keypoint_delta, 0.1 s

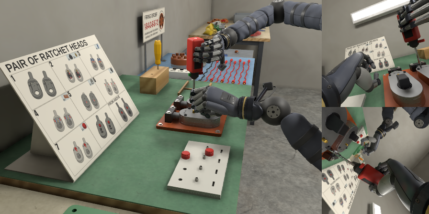R 105 216 1000, -92 3 -39, 39 6 -92, 36, tips 14 21 124, 22 71 125, 4 71 126, -12 71 122, -28 87 110. L 100 337 845, -59 61 52, 71 71 -3, 5, tips 18 -32 107, 18 -62 108, 7 -43 74, -10 -40 66, -21 -39 60. Base. Camera 422, 0 37 93, 100 0 0

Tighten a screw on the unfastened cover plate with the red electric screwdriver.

R500501500505502487494500514t504542483i499476492m500488496r501493498l500500500 L500500500496497501502503500t500500500i500500500m500500500r500500500l500500500 B500500500
